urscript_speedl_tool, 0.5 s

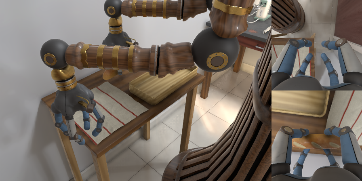R -101 578 954, 0 100 0, -99 0 -11, 77, tips 0 -49 178, 48 -1 177, 0 48 178, -49 0 178. L -195 569 521, 12 98 -13, -4 -12 -99, 52, tips 0 36 179, 36 0 179, 0 -36 179, -36 0 179. Base. Camera 679, -2 61 79, 100 4 0

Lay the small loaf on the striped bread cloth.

speedl(in_tool([0.213, 0.093, 0.002, 0.01, -0.01, 0.20]), a=5) # right
rq_move(174) # right
set_thumb([0.000, 0.000, 0.000]) # right
set_index([0.000, 0.000, 0.000]) # right
set_middle([0.000, 0.000, 0.000]) # right
set_ring([0.000, 0.000, 0.000]) # right
speedl(in_tool([0.000, 0.001, 0.000, 0.00, 0.00, 0.00]), a=5) # left
rq_move(188) # left
set_thumb([0.000, 0.000, 0.000]) # left
set_index([0.000, 0.000, 0.000]) # left
set_middle([0.000, 0.000, 0.000]) # left
set_ring([0.000, 0.000, 0.000]) # left
set_base([0.000, 0.000, 0.000])
